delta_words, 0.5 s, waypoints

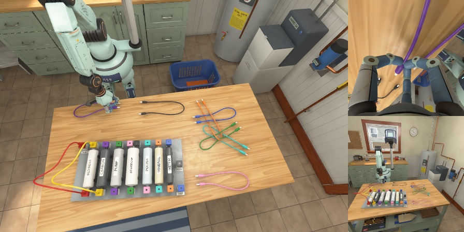R -339 897 489, 12 99 -5, -5 5 100, 3, tips 0 -15 133, 2 3 132, -8 8 131. Base. Camera 937, 4 90 44, 100 -4 0

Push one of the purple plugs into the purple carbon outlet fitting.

R left 61 up 86 near 103 tipnear 31 cw 3 tipleft 16 close 3t500515490i485490486m513490489 B500500500
